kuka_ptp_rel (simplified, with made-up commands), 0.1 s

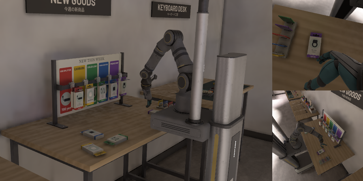R joints 22 27 5 116 -33 28 -136, 452 -187 89, 60 -52 -60, -57 26 -78, 70, tips 13 -2 104, 18 81 106, 3 81 105. Torso joints 575. Base. Camera -687 1516 622, 57 -79 -22, -81 -59 3

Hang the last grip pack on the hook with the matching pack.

PTP_REL {A1 4.99, A2 0.75, A3 2.74, A4 -1.10, A5 5.83, A6 2.45, A7 -3.80}
GRIP(69.9)
